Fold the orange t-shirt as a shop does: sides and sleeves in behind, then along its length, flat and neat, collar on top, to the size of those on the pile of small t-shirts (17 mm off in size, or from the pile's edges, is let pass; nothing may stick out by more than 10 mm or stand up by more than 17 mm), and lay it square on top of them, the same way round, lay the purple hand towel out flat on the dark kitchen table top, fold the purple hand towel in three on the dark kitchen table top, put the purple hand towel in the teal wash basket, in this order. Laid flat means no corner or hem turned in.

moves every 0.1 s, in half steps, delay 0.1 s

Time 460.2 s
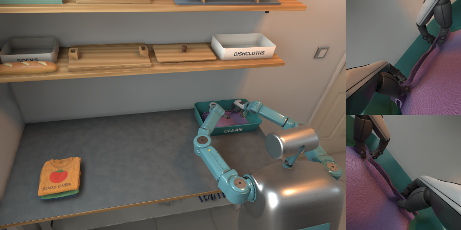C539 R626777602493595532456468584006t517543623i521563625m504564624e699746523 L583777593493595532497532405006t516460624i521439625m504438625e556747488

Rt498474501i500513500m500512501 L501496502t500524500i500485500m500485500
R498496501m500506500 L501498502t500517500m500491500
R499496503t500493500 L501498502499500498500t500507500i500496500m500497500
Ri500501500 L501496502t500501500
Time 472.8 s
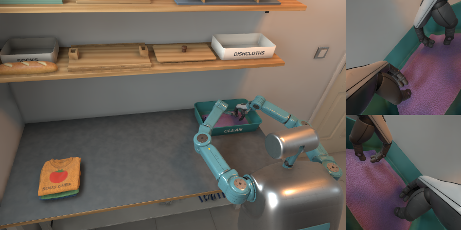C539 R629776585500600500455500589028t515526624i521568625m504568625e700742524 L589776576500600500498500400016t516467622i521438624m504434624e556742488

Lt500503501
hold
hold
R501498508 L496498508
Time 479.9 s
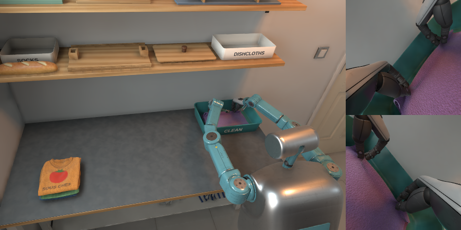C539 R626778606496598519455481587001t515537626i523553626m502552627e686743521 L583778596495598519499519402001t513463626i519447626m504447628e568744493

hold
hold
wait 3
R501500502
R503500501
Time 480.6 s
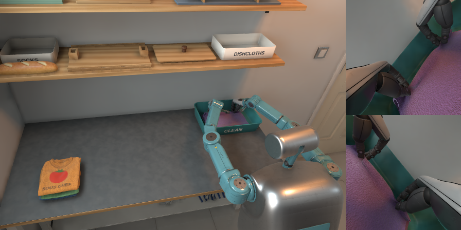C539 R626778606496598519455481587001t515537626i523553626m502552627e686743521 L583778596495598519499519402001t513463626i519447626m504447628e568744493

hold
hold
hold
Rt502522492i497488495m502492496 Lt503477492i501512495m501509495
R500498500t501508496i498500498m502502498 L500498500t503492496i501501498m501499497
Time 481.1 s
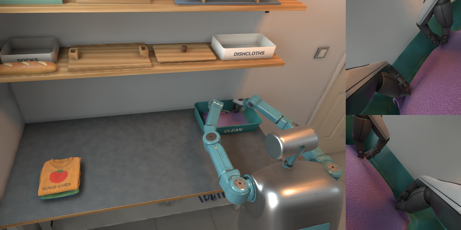C539 R626778606496598519455481587001t515537626i523553626m502552627e686743521 L583778596495598519499519402001t513463626i519447626m504447628e568744493

R500496500t500492498i499511499m501513499 Lt502508498i501486500m500487499
Rt500486499i500517500m501516499 L500496500t501514499i500483500m500487499
R500496500t500484499i500516499m501515499 Lt500516500i500485500m500487499
Rt500491500i500508499m500507499 L500496500t500508500i500494500m500494499
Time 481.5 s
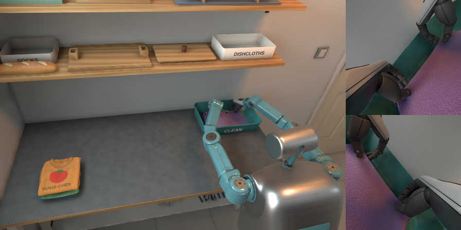C539 R626778606496598519455481587023t515528624i521567626m504566626e686743521 L583778596495598519499519402023t515472625i521433626m504434626e568744493

R500496500t500498500i500501500m500502500
R500496500 L500496500i500501500
R500488500 L500488500
R500480500 L500478500e504480500
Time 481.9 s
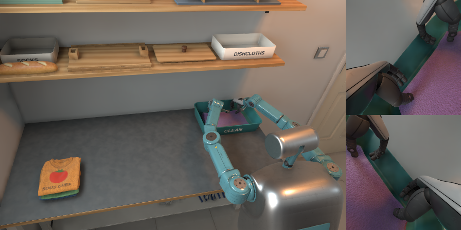C539 R626777606496598519455481587032t515524624i521570626m504570625e686742521 L583777596495598519499519402032t515477624i521430626m504430625e568743493

R498474501 L500472500
R497470499 L500472500
R499470498 L500472500497500499500
R502470499497500499500 L499468498496500500500
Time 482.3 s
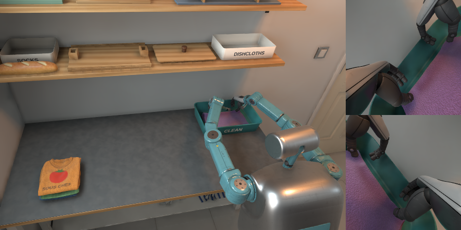C539 R626771606496598519455481587031t515524624i521570626m504570625e684739521 L583771596496598519499519402031t515477624i521430626m504430625e570739493

R503466497 L500466494496500500500
R504466492496500500500 L499466492496500500500
R507468489496500500500 L500470489
R506470487495500498500 L500470487497500499500
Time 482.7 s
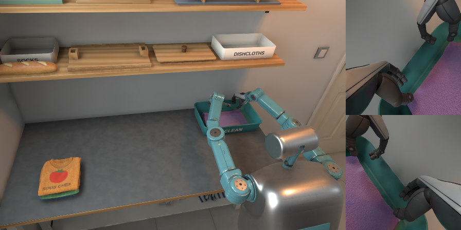C539 R627764605496599516455484588031t515524624i521570626m504570625e683734520 L583764595496599516499515401031t515477624i521430626m504430625e572734493

R508472486 L497472486496500500500
R507472485497500499500 L497472486496500500500
R510476488496500500500 L499474485497500499500
R508480488 L497480486497500499500
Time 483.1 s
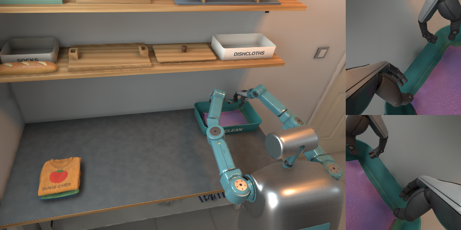C539 R629758602497599514455487588031t515524624i521570626m504570625e685731520 L583758592497599513499513401031t515477624i521430626m504430625e570732492

R503488490 L498490490
L501496497
hold
hold
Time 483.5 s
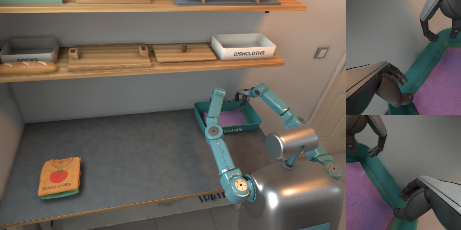C539 R629756601497599512455488588031t515524624i521570626m504570625e687731520 L583756590497599512499512401031t515477624i521430626m504430625e569731492

R507490489t500497500i500503500m500503500e523490504 L500490487498500501500t500502500i500497500m500497500
R513480478497500499500t500492500i500508500m500508500 L499480473497500499500t500508500i500492500m500492500
R519476470496500500500t500486500i500513500m500513500 L500474466497500499500t500513500i500487500m500487500
R518476468496500500500t500483500i500516500m500516500 L499476464496500500500t500517500i500484500m500484500
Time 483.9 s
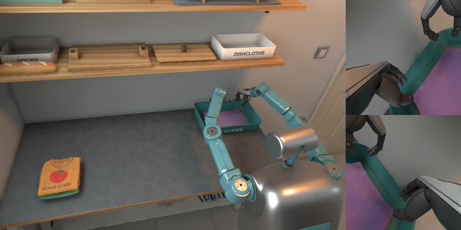C539 R631754598498599512455488588038t515521624i521573626m504574625e691729521 L583754587497599511499511401037t515479624i521427626m504427625e566731491

R522476466496500500500t500482500i500517500m500517500 L501476461496500500500t500518500i500483500m500483500
R520474463t500482500i500517500m500517500 L499476458496500500500t500518500i500483500m500483500e464486483
R522476460496500500500t500484499i500516499m500517500 L499478456496500500500t500517499i500484499m500483500e463486482
R523478459495500498500t500489498i500510498 L500478453495500498500t500511498i500490498
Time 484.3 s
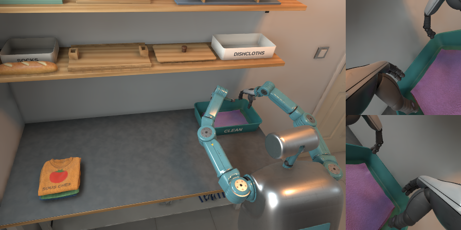C539 R636748590498600509455491589087t515496625i521599626m504598626e702727522 L583748578497600509499509400087t515504625i521401626m504403626e556728486

R525480459495500498500 L501480451495500498500
R526480454494498500500 L500480449495500498500
R527482452494500500500t500499500 L500482447495500498500
R527484452493500498500 L501482446494500500500
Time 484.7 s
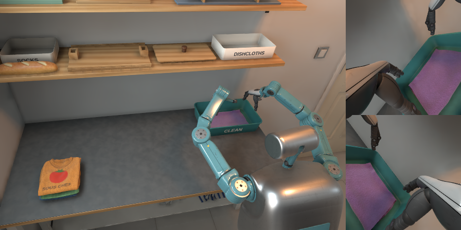C539 R641744582499600506454494589096t515488623i521602625m504606626e709726522 L583744568499600506499506400096t515512623i521398625m504394626e550727483

R528486449e541486491 L501484444494502500500
R528486449495500498500e541486489 L501486444493502498500
R528488449493500498500 L502488442
R526492450 L501492444496500500500
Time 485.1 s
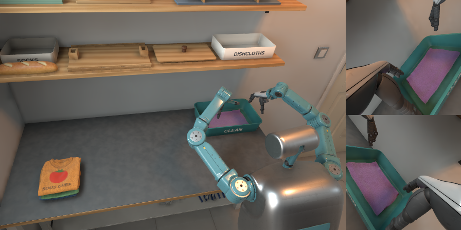C539 R647741571500600503455497589096t515488623i521602625m504606626e718724520 L583741556499600502498502400096t515512623i521398625m504394626e544726479

R526492450496500500500 L503492445496500500500
R526492450 L503492445496500500500e476492477
R524492451497500499500 L503494445
R523492451 L504494447497500499500
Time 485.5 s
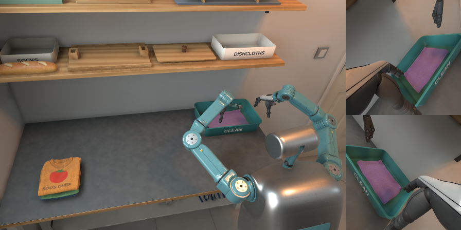C539 R653739558500600500455500589096t515488623i521602625m504606626e727724518 L584739542500600500499500400096t515512623i521398625m504394626e537725472

R521494454497500499500 L505494449497500499500
R520496456 L504496452
R521496458496500500500 L504496454496500500500
R519498459 L503496456
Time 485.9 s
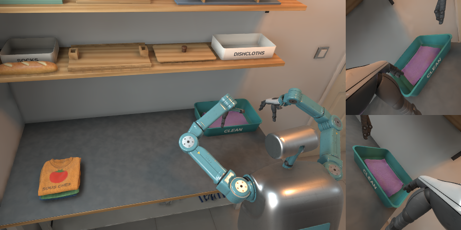C539 R658738548501600499455501589096t515488623i521602625m504606626e733724516 L585738531500600499499499400096t515512623i521398625m504394626e534725469

R518498461 L504498460
R515500467 L504500464
R509500479 L504500477
hold
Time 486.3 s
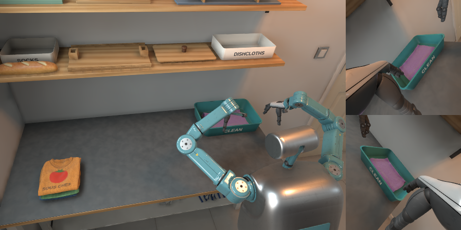C539 R662737541501600498455502589096t515488623i521602625m504606626e736724514 L586737524500600498499498400096t515512623i521398625m504394626e532725466

hold
hold
hold
hold
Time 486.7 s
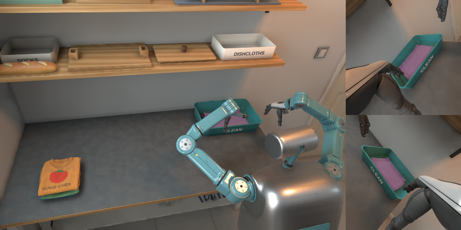C539 R662737540501600498455503589096t515488623i521602625m504606626e736724514 L586737523501600497499497400096t515512623i521398625m504394626e531725466

hold
hold
hold
hold
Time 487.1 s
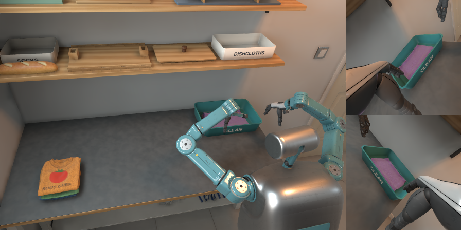C539 R662737540501600497455503589096t515488623i521602625m504606626e736724514 L586737523500600497499497400096t515512623i521398625m504394626e532725466

hold
hold
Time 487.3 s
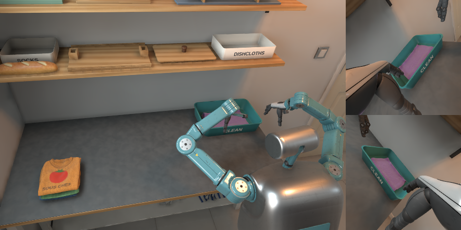C539 R662737540501600497455503589096t515488623i521602625m504606626e736724514 L586737523500600497499497400096t515512623i521398625m504394626e532725466

hold
hold
hold
hold
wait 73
done
